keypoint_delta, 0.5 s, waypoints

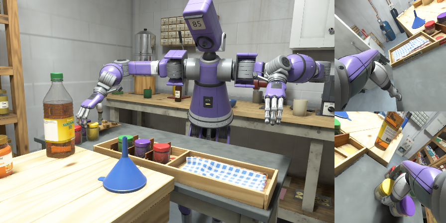R -329 258 1040, -1 100 -2, -55 -2 -84, 68, tips 15 5 125, 21 88 126, 4 88 125, -13 89 122. L 366 171 824, -3 100 -8, 39 9 92, 96, tips 15 12 123, 21 -106 124, 4 -106 125, -12 -107 121. Base. Camera 333, 0 18 98, 100 -3 0

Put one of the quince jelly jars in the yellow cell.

R499505498493499490513503519t500507500i500490500m500490500r500491500 L499500498500499503501501502t500500500i500501500m500500500r500500500 B500500500
